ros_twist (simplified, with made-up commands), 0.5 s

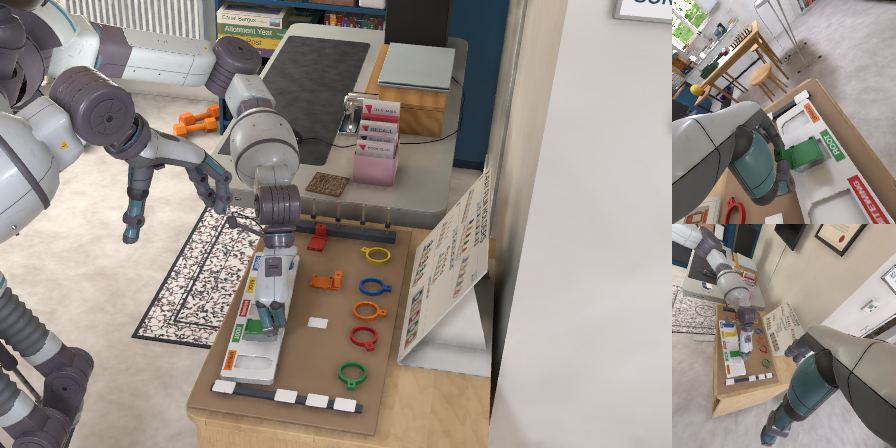R 476 -341 525, 0 0 -100, 72 70 0, 119, tips 21 -14 152, 30 130 154, 6 130 155. L 594 -26 61, 11 8 -99, -2 100 8, 9, tips 24 -37 133, 26 -76 135, 9 -56 79. Camera 740 -1412 1230, -2 84 -55, 100 4 3

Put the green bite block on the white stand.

right_twist: {linear: {x: 0.000, y: 0.000, z: 0.000}, angular: {x: 0.00, y: 0.00, z: 0.00}}
right_gripper: {position: 0.119}
right_thumb: {thumb_x: 0.000, thumb_y: 0.000, thumb_z: 0.000}
right_index: {index_x: 0.000, index_y: 0.000, index_z: 0.000}
right_middle: {middle_x: 0.000, middle_y: 0.000, middle_z: 0.000}
left_twist: {linear: {x: -0.002, y: 0.004, z: -0.014}, angular: {x: 0.00, y: 0.01, z: 0.02}}
left_gripper: {position: 0.000}
left_thumb: {thumb_x: 0.000, thumb_y: 0.000, thumb_z: 0.000}
left_index: {index_x: 0.000, index_y: 0.000, index_z: 0.000}
left_middle: {middle_x: 0.000, middle_y: 0.000, middle_z: 0.000}
